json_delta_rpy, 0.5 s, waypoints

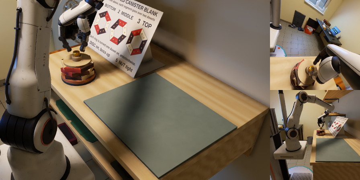R 383 377 139, -1 -1 -100, -80 59 0, 17, tips 21 40 176, 22 94 178, 9 62 106, -14 57 93, -30 55 84. Base. Camera -53 -600 661, 50 65 -57, 80 -60 2

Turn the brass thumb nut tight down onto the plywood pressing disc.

{"arm": {"position": {"x": -0.5, "y": -0.4, "z": 13.5}, "rotation": {"roll": -0.1, "pitch": 0.3, "yaw": 0.0}, "thumb": {"thumb_x": 0.2, "thumb_y": -0.2, "thumb_z": 0.0}, "index": {"index_x": -0.4, "index_y": 0.0, "index_z": -0.2}, "middle": {"middle_x": -0.2, "middle_y": 0.1, "middle_z": 0.2}, "ring": {"ring_x": -0.1, "ring_y": 0.0, "ring_z": 0.0}, "little": {"little_x": 0.0, "little_y": 0.7, "little_z": 0.2}}, "base": {"forward": -0.2, "left": -0.2, "turn_left": 0.0}}
